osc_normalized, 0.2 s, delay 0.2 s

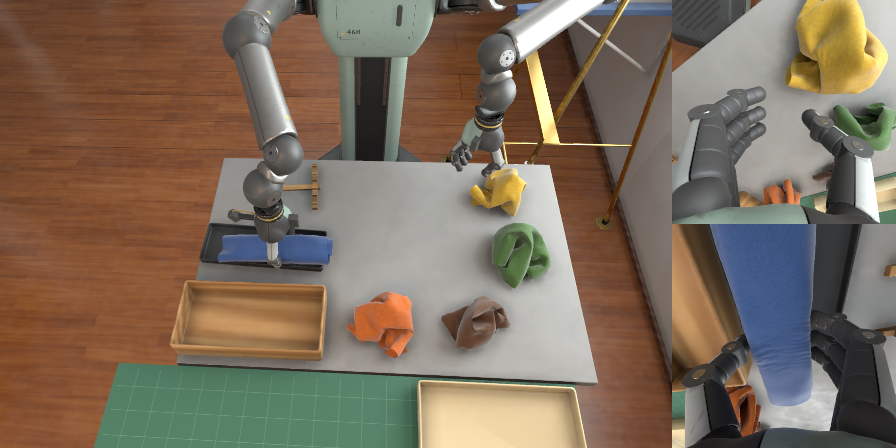R 694 -212 876, -3 0 -100, -100 3 3, 61, tips 0 -44 145, 23 33 147, 0 34 146, -23 36 146. L 476 252 914, 1 1 -100, 57 82 1, 39, tips 0 29 145, 23 -28 147, 0 -28 147, -23 -28 147. Base. Camera 1269 -16 1870, -54 -6 -84, -5 100 -4

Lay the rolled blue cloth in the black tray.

[0.012, -0.088, -0.025, 0.000, 0.000, 0.000, 0.26, 0.000, 0.000, 0.000, 0.000, 0.000, 0.000, 0.000, 0.000, 0.000, 0.000, 0.000, 0.000, -0.001, -0.002, 0.001, 0.000, 0.000, 0.000, 0.38, 0.000, 0.000, 0.000, 0.000, 0.000, 0.000, 0.000, 0.000, 0.000, 0.000, 0.000, 0.000, 0.000, 0.000, 0.000]
